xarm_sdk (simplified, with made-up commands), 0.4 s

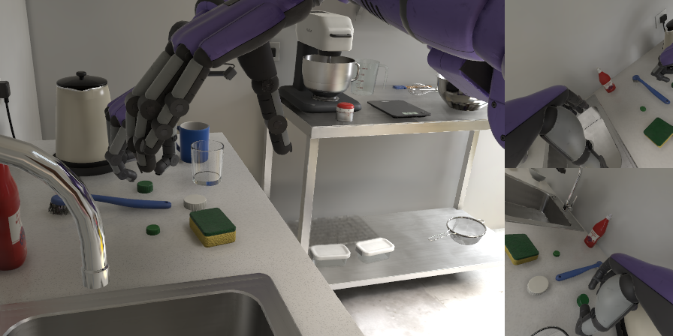R 899 -401 36, 3 2 -100, 87 50 4, 27, tips 29 44 196, 29 120 198, 11 76 130, -18 70 116, -37 69 105. L 822 11 254, 0 0 -100, -100 0 0, 168, tips 26 19 216, 37 -182 218, 7 -183 219, -22 -184 213, -49 -181 180. Camera 964 671 491, -27 -89 -38, -96 27 4
right.set_servo_cartesian([899.2, -401.3, 35.8, 177.9, -0.1, 120.0])
right.set_gripper_position(139)
right.move_thumb(28.7, 44.2, 196.5)
right.move_index(28.7, 119.8, 198.3)
right.move_middle(10.8, 76.0, 130.0)
right.move_ring(-17.6, 70.1, 115.6)
right.move_little(-37.3, 68.6, 104.5)
left.set_servo_cartesian([822.1, 11.5, 253.6, 180.0, 0.0, -89.9])
left.set_gripper_position(850)
left.move_thumb(26.4, 18.6, 216.2)
left.move_index(36.8, -182.5, 218.3)
left.move_middle(7.0, -183.0, 219.2)
left.move_ring(-21.9, -183.9, 212.8)
left.move_little(-49.0, -180.9, 180.0)

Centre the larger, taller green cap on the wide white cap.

right.set_servo_cartesian([902.2, -402.7, 15.7, 178.0, -0.1, 120.0])
right.move_thumb(28.5, 44.1, 196.2)
right.move_index(28.6, 119.9, 198.4)
right.move_middle(10.7, 76.1, 130.8)
right.move_ring(-17.9, 70.2, 115.7)
right.move_little(-37.2, 68.5, 104.7)
left.set_servo_cartesian([822.3, 11.5, 253.6, 180.0, 0.0, -89.9])
